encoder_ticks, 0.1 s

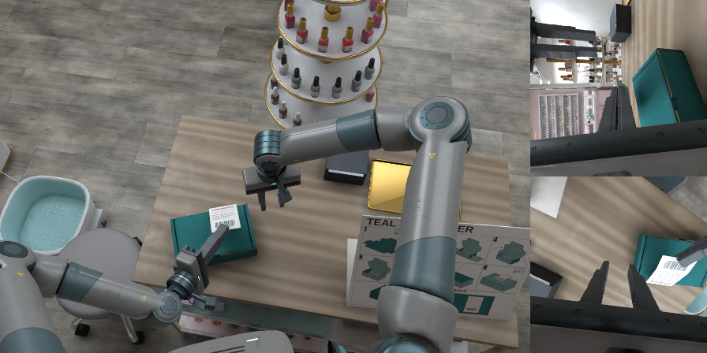R joints 97 32 -116 109 -91 67 -104, 554 -146 186, -2 -1 -100, 0 100 -1, 36. L joints 69 29 -131 123 -41 -68 -144, 523 -11 143, 73 -62 -27, -34 1 -94, 0. Torso joints 834. Base. Camera 34 -37 1339, 46 -8 -88, -20 -98 -1
3149,2407,728,3289,1010,2814,868,36,2833,2374,559,3444,1579,1271,406,0,834,0,0,2048

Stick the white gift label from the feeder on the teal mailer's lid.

3098,2345,729,3195,990,2785,846,36,2812,2408,576,3452,1563,1281,395,0,834,0,0,2048
